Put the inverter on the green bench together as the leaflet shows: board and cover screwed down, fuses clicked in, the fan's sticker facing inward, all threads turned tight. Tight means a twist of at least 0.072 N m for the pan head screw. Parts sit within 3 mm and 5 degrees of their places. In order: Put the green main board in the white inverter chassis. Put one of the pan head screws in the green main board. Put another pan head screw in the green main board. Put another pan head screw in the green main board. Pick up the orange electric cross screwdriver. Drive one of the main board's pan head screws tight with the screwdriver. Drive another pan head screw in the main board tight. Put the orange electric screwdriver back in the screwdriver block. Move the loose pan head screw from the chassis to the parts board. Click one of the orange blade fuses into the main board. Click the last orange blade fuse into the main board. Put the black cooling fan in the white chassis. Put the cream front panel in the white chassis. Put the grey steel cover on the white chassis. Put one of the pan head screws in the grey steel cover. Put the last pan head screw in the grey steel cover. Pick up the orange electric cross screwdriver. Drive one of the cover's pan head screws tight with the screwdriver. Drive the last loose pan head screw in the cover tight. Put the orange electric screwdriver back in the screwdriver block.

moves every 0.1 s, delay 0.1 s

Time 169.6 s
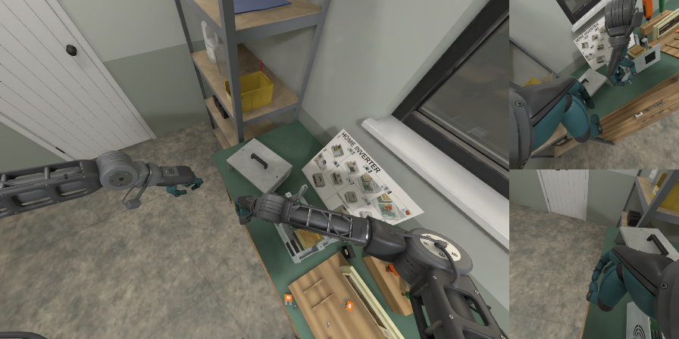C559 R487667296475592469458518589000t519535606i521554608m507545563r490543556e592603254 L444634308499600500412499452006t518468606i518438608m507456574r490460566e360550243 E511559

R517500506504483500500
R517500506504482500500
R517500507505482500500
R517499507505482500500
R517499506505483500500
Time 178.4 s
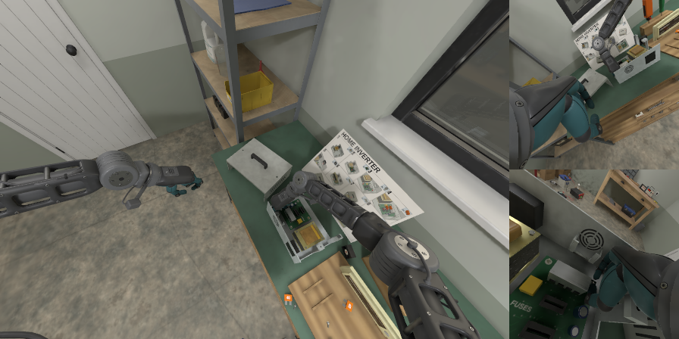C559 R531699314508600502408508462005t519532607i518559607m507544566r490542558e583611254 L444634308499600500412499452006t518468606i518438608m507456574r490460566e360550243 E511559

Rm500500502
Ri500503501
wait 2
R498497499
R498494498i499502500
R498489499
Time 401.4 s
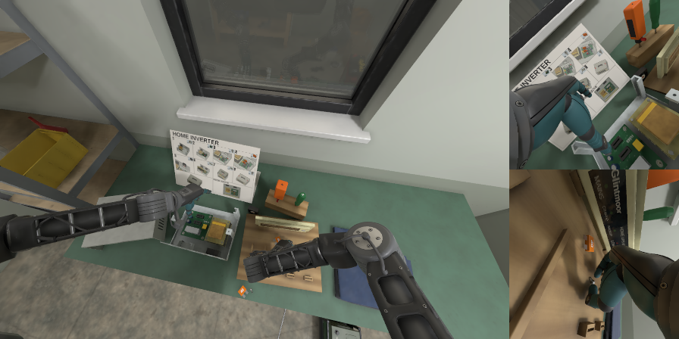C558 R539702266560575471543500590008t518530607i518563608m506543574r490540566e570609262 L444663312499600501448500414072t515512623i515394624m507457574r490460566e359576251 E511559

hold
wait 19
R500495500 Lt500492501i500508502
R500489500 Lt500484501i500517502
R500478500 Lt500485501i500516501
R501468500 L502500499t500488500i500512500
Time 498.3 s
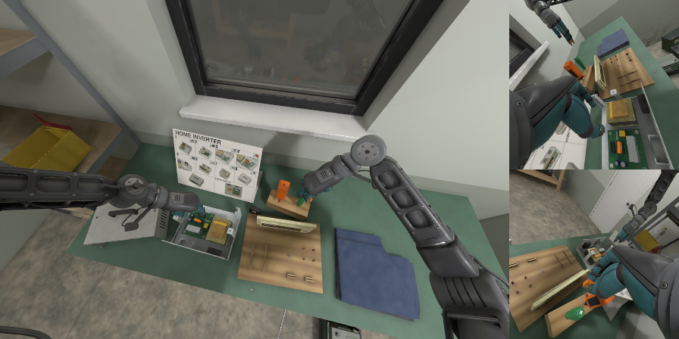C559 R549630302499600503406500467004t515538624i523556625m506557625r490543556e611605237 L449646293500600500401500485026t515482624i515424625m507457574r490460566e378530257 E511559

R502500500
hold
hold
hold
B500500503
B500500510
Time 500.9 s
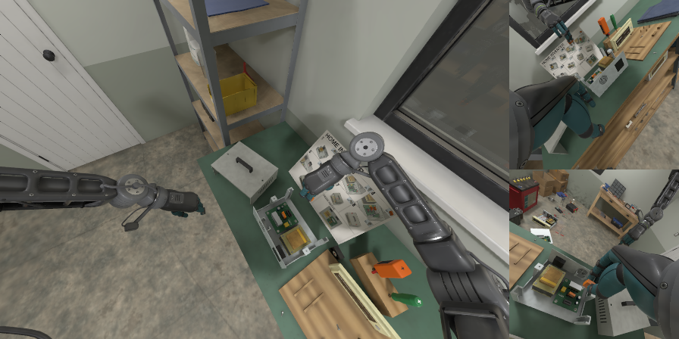C559 R546627306499600503409500459004t515538624i523556625m506557625r490543556e608601242 L445643294500600500401500483026t515482624i515424625m507457574r490460566e375527257 E511559

B500500516
hold
hold
hold
hold
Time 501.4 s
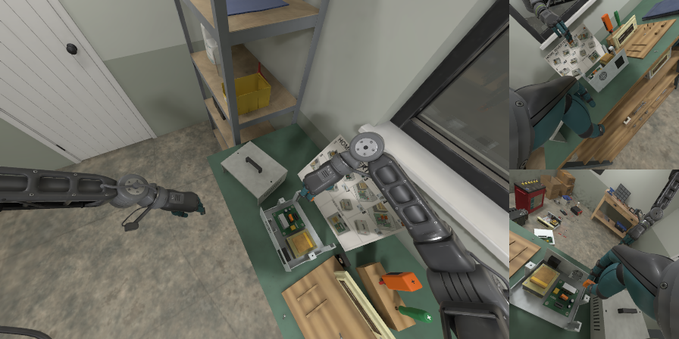C559 R548633305499600503409500459004t515538624i523556625m506557625r490543556e610607242 L447649293500600500401500483026t515482624i515424625m507457574r490460566e377533256 E511559

hold
R500512500
R501526500
R501539500
R501547501
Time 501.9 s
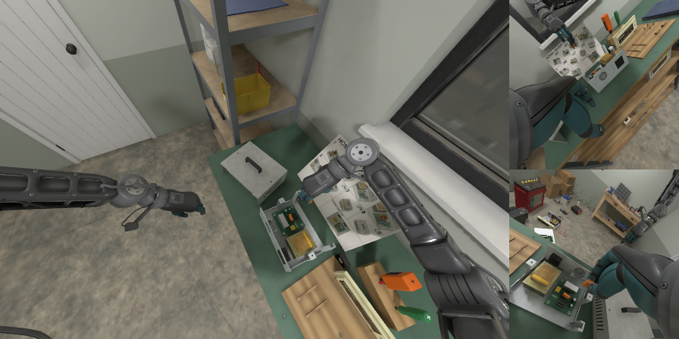C559 R548640305499600503409500459004t515538624i523556625m506557625r490543556e610608241 L447649293500600500401500483026t515482624i515424625m507457574r490460566e377533256 E511559

R501552501
R501553501
R502552501
R501551500
R501543500
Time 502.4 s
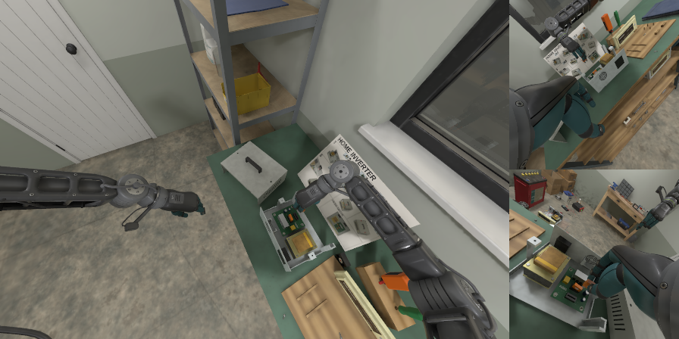C559 R549667306499600502409500459004t515538624i523556625m506557625r490543556e606617237 L447649293500600500401500483026t515482624i515424625m507457574r490460566e377533256 E511559

R501532500
R501517501
hold
R500499500t501520492
hold
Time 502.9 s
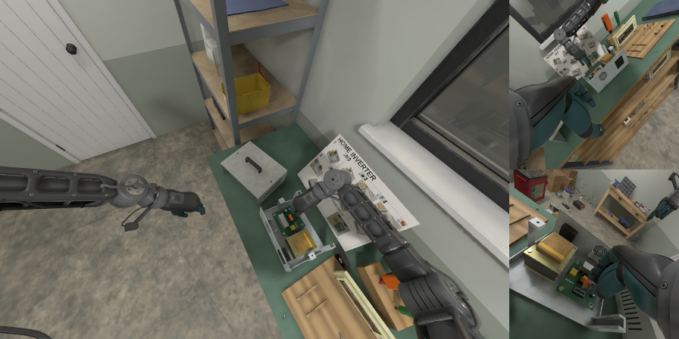C559 R549679306499600503409500459004t515538624i523556625m506557625r490543556e603621236 L447649293500600500401500483026t515482624i515424625m507457574r490460566e377533256 E511559

hold
hold
R499508501499501500500
R498515501499502500500
R498517500
R499514499
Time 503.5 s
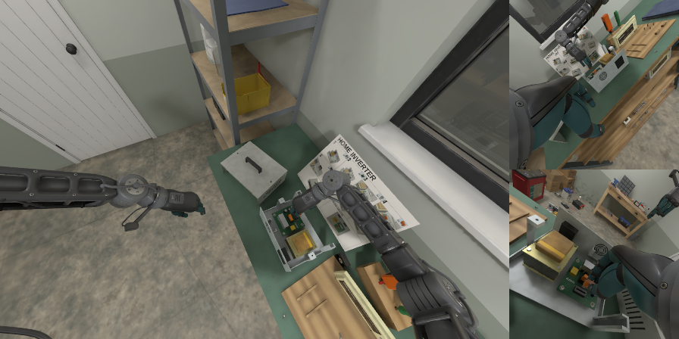C559 R549682306499600502408500460004t514538624i523556625m506557625r490543556e601622237 L447649293500600500401500483026t515482624i515424625m507457574r490460566e377533256 E511559

R500508500
R500503500
hold
hold
hold
R500500500500500501500
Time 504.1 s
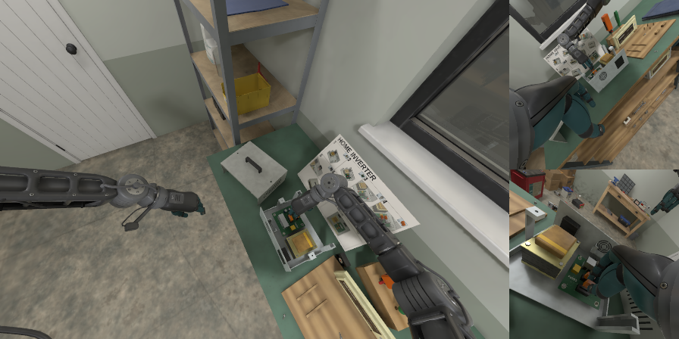C559 R548686306499600502408500460004t514538624i523556625m506557625r490543556e600623236 L447649293500600500401500483026t515482624i515424625m507457574r490460566e377533256 E511559

R500502500500501502500e502498501
R500504500500501502500
R501504500
R500503499500500501500
R500502500
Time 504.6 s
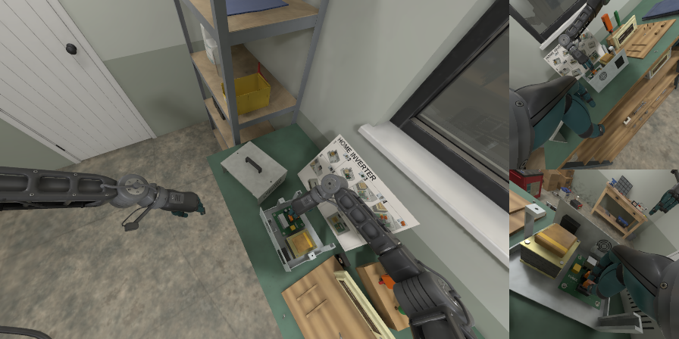C559 R548687306497600502408498461004t514538624i523556625m506557625r490543556e601622236 L447649293500600500401500483026t515482624i515424625m507457574r490460566e377533256 E511559

R500502500
R500502500
R500503500
hold
R499503500
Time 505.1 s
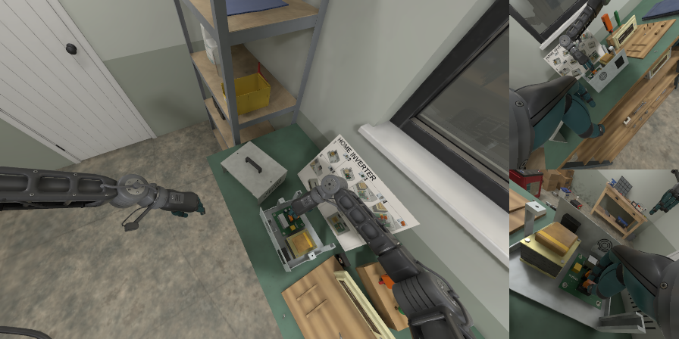C559 R548688306496600502408497461004t514538624i523556625m506557625r490543556e600623236 L447649293500600500401500483026t515482624i515424625m507457574r490460566e377533256 E511559

hold
R500504499
R500504499
R500500500
hold
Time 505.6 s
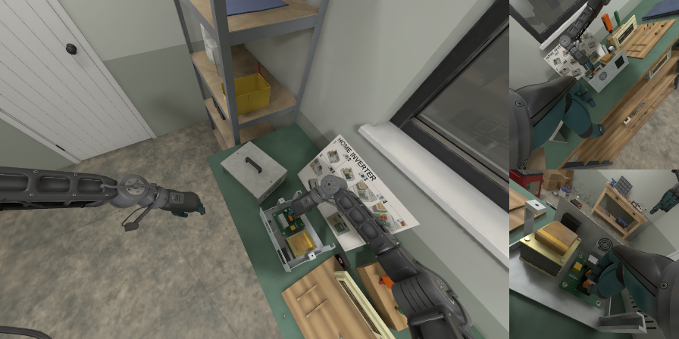C559 R548689306496600502408497461004t514538624i523556625m506557625r490543556e600623236 L447649293500600500401500483026t515482624i515424625m507457574r490460566e377533256 E511559

hold
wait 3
R500500499t502522491i498487494m499488494
R500503499t504533483i497481491m499483490
R500506499t505536480i497480490m498481489
R500508499t506537480i497480490m500481489
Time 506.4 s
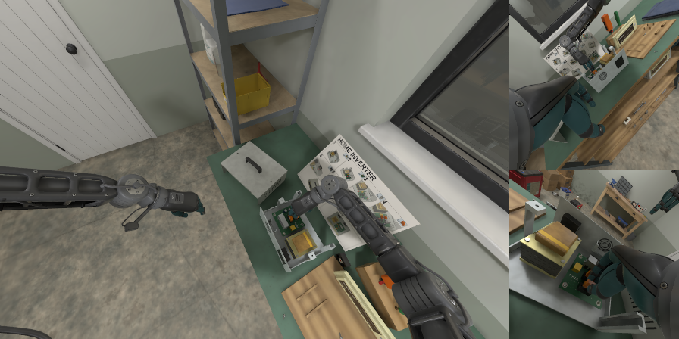C559 R548689306496600502408497461003t514538624i522556625m504556624r490543556e600623236 L447649293500600500401500483026t515482624i515424625m507457574r490460566e377533256 E511559

R499509500
R499510500t505536480i499479490m498482490
R500512498
R500513498
R500513497t505539478i497482491m497483490
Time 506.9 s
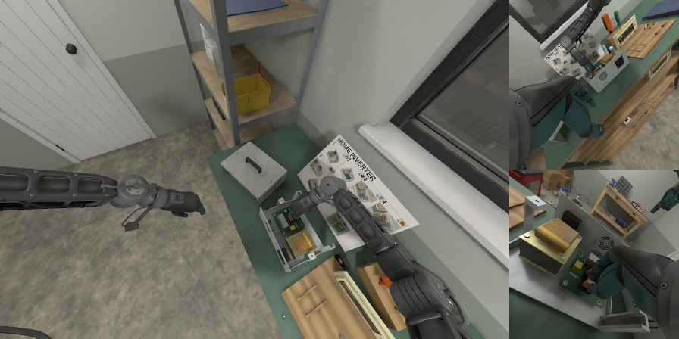C559 R547687305496600502407497464003t515538624i523555625m508556624r490543556e596620234 L446646294500600500401500486026t515482624i515424625m507457574r490460566e374530259 E511559

R500513497
R499514497
R498514498
hold
R498514498
